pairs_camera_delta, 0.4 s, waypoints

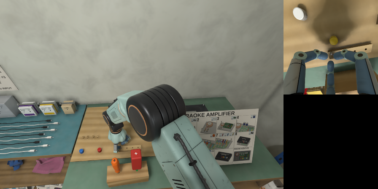R -125 285 774, 0 76 65, 79 40 -47, 18, tips 0 -17 132, 15 8 133, -15 8 133. Base. Camera 762, 0 -75 -66

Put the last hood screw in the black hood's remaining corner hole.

position x=+1 y=+14 z=+13 rotation rx=+0.1 ry=-0.1 rz=+0.0 grip=-1 thumb thumb_x=+0 thumb_y=+0 thumb_z=+0 index index_x=+0 index_y=+0 index_z=+0 middle middle_x=+0 middle_y=+0 middle_z=+0 | base forward=+0 left=+0 turn_left=+0.0
